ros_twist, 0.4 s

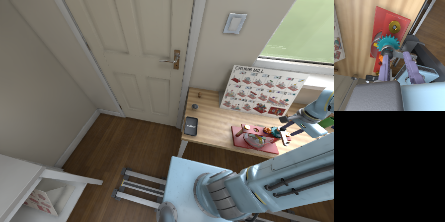R 390 -300 187, 1 -1 -100, -86 -52 0, 29. Base. Camera 11 202 660, 58 14 -80, 23 -97 0

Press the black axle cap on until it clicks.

twist: {linear: {x: 0.000, y: 0.000, z: -0.029}, angular: {x: 0.00, y: 0.00, z: 0.00}}
gripper: {position: 0.029}
cmd_vel: {linear: {x: 0.000, y: 0.000}, angular: {z: 0.000}}
